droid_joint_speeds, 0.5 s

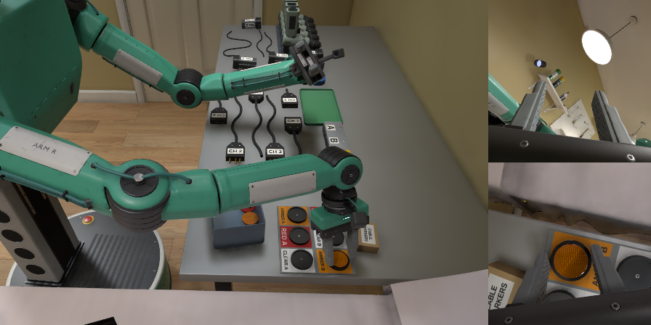R joints 76 13 -77 39 -126 85 91, 833 -244 33, 15 -31 -94, -90 -44 0, 46. L joints 51 3 0 54 -52 89 -20, 739 118 313, -10 -81 58, -55 53 65, 52. Torso joints 574. Camera 670 -718 711, -7 74 -67, 100 10 0

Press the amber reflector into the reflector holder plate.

[0.00, -0.02, 0.00, -0.06, 0.00, -0.02, -0.03, 0.87, 0.00, 0.00, 0.00, 0.00, 0.00, 0.00, 0.00, 0.53, 0.000]
